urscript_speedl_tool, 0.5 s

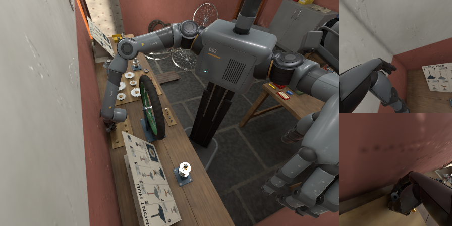R -341 865 542, 0 100 -1, -84 0 55, 21, tips 17 28 124, 25 66 125, 6 65 125, -13 40 67. L 211 251 94, 0 100 0, 56 0 83, 96, tips 17 13 122, 29 -106 123, 6 -107 125, -18 -107 121. Base. Camera 892, 4 79 62, 100 -5 0

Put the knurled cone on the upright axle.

speedl(in_tool([0.000, 0.000, 0.000, 0.00, 0.00, 0.00]), a=5) # right
rq_move(245) # right
set_thumb([0.001, 0.018, -0.006]) # right
set_index([-0.003, -0.009, -0.003]) # right
set_middle([0.000, -0.008, -0.004]) # right
set_ring([0.000, 0.000, -0.005]) # right
speedl(in_tool([0.000, 0.000, 0.000, 0.00, 0.00, 0.00]), a=5) # left
rq_move(0) # left
set_thumb([0.000, 0.000, 0.000]) # left
set_index([0.000, 0.000, 0.000]) # left
set_middle([0.000, 0.000, 0.000]) # left
set_ring([0.000, 0.000, 0.000]) # left
set_base([0.000, 0.000, 0.000])
